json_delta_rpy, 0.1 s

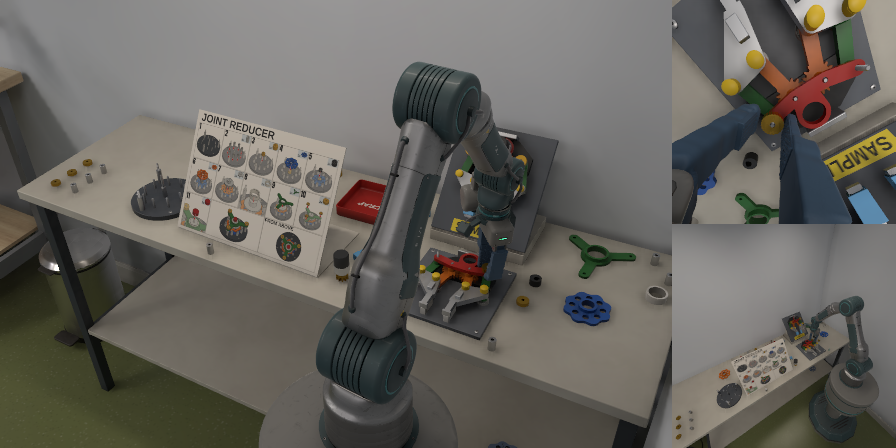R 519 69 909, 6 7 -100, 60 79 9, 31. Base. Camera -572 -524 1911, 59 56 -59, 66 -75 -5

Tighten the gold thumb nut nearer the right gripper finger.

{"arm": {"grip": 0.00}}
